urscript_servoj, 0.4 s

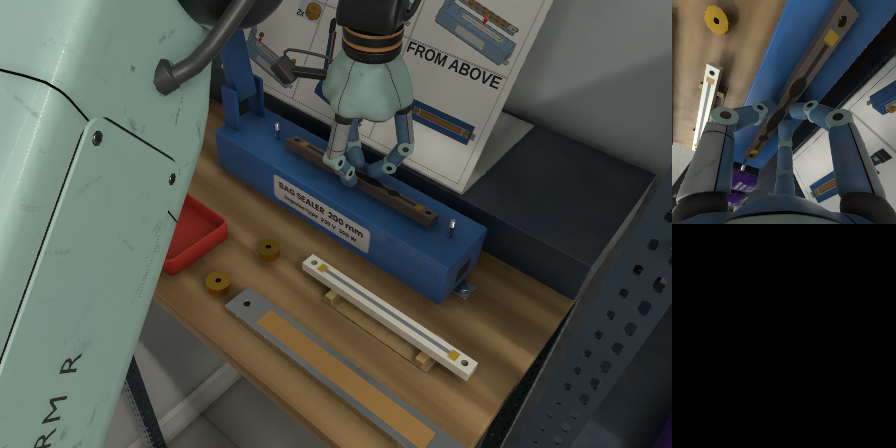R joints 3 35 73 1 63 20, 576 -36 87, 0 0 -100, 91 -41 0, 17, tips 0 -19 146, 12 9 144, -12 9 144. Torso joints 240. Base. Camera 48 -141 517, 70 17 -70, 28 -96 4
servoj([0.0607, 0.6060, 1.2821, 0.0102, 1.0910, 0.3544])
rq_move(224)
set_thumb([0.000, -0.019, 0.146])
set_index([0.012, 0.009, 0.144])
set_middle([-0.012, 0.009, 0.144])
set_torso([0.240])
set_base([0.000, 0.000, 0.0000])

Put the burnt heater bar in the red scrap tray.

servoj([0.0604, 0.6091, 1.2843, 0.0097, 1.0884, 0.3548])
rq_move(183)
set_thumb([0.000, -0.027, 0.147])
set_index([0.024, 0.014, 0.147])
set_middle([-0.024, 0.014, 0.147])
set_base([0.000, 0.000, 0.0003])
